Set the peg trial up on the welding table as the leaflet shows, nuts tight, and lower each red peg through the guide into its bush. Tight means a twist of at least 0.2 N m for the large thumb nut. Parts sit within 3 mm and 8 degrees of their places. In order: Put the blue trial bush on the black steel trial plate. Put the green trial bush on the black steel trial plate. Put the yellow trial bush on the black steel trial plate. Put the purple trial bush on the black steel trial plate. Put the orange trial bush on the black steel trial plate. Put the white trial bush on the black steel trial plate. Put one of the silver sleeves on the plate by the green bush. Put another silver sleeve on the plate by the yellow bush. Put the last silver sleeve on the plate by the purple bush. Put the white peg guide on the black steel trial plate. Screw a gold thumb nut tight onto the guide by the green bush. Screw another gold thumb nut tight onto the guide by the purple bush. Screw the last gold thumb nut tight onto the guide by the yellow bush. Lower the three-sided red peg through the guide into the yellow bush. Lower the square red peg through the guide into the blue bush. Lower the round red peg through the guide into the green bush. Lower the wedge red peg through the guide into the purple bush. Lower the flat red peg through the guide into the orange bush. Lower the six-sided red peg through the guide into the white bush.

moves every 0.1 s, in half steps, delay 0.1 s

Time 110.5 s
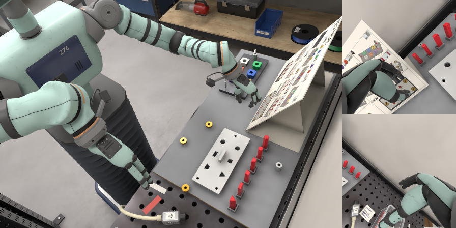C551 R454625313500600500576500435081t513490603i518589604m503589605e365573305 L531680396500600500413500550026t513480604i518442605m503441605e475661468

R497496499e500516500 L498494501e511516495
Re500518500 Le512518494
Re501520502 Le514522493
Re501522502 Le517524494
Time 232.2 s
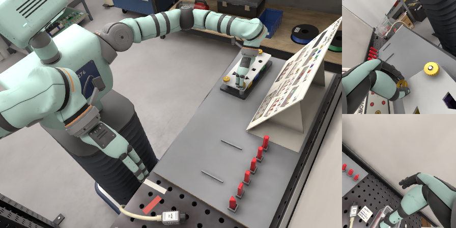C551 R454616313500600500576500435081t513490603i518589604m503589605e365583307 L534696434500600499551501586018t515475604i518446605m503444605e486650493

L499496498502552499500
L499496498502522499500
hold
hold
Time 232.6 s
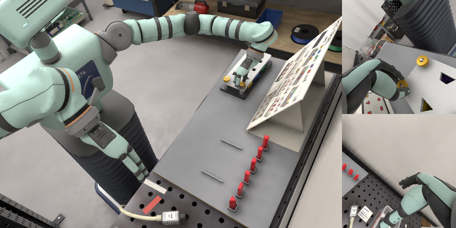C551 R454616313500600500576500435081t513490603i518589604m503589605e365583308 L534696434500600500575500567018t515476604i518446605m503445605e491651482

Lt496489496i500506498m501505498
Lt498495498i500503499m500502499
Lt500501500i499500500m499500500
L498494496500498500500i500499500m500499500
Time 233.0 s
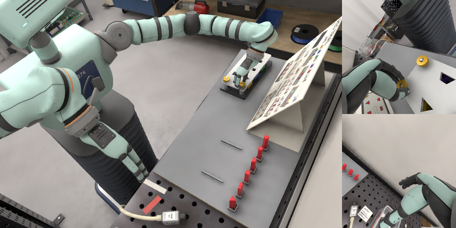C551 R454616313500600500576500435081t513490603i518589604m503589605e365583307 L534696434500600500575500567019t515476604i518446605m504444605e491651482

Lt500501500i500498500m500498500
L490496489t500502500i500498500m500497500
L484496481t499503500i500497500m500496500
L491496478498490501500t497504500i500495500m500496500
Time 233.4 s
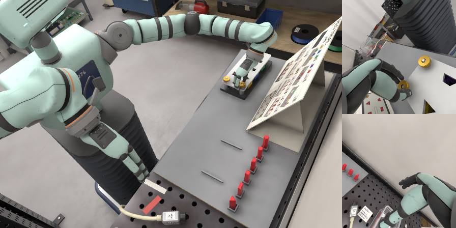C551 R454616313500600500576500435081t513490603i518589604m503589605e365583307 L534696433500600501574499567027t516482605i518443605m503442605e491651482

L501496475498478501500t496500499
L503496474499474498500t494496499m500498500
L496496475499472498500
L491496478498472501500t496491499i500499500
